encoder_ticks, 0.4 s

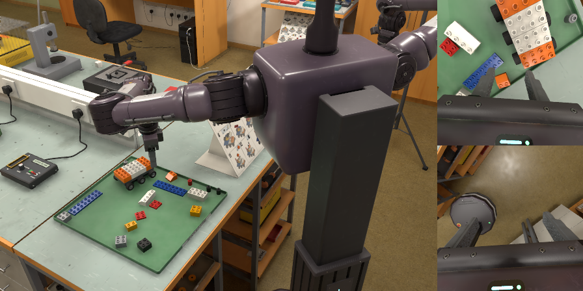R joints -5 117 -4 106 -73 23 110, 389 -475 302, 0 0 -100, 0 -100 0, 110. L joints 64 60 -79 86 -77 -12 19, 478 360 96, 1 1 -100, 100 -7 1, 51. Torso joints 815. Base. Camera -724 498 970, 78 -25 -57, -32 -95 -3
1996,3380,2003,3259,1215,2313,3301,110,2778,2734,1144,3027,1175,1907,2264,51,815,0,0,2048

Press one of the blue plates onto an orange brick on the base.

1993,3381,2005,3258,1215,2314,3301,110,2740,2789,1086,3175,1247,1873,1948,37,815,0,0,2048
